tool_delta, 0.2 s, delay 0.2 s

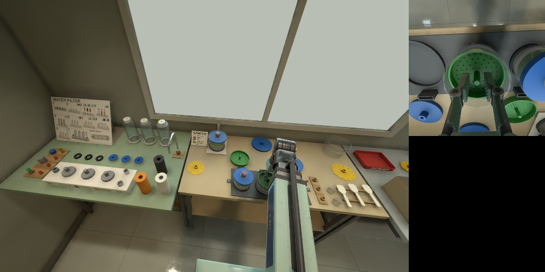R 329 713 459, 0 100 0, -99 0 13, 26. Base. Camera 801, 0 67 74, 100 0 0

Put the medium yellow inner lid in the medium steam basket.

R495518435500500500518 B500500500
